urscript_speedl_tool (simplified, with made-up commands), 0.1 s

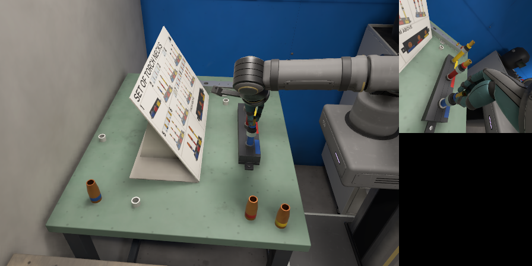R 142 495 647, 0 100 0, 49 -1 87, 9, tips 13 27 105, 21 48 105, 5 50 105. Base. Camera 627, 0 64 77, 100 0 0

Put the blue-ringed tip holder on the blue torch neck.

speedl(in_tool([0.000, 0.000, 0.000, -0.02, 0.06, -2.05]), a=5)
rq_move(220)
set_thumb([-0.004, -0.010, 0.001])
set_index([0.002, 0.016, -0.003])
set_middle([0.000, 0.010, -0.003])
set_base([0.000, 0.000, 0.00])
